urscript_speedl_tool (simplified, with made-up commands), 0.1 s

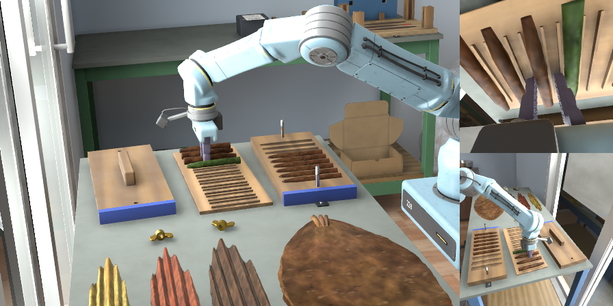R -87 602 1668, 0 100 0, 20 0 -98, 23. Camera 627, -2 34 94, 100 5 0

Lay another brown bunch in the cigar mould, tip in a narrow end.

speedl(in_tool([-0.001, 0.001, -0.005, 0.00, 0.00, 0.00]), a=5)
rq_move(209)
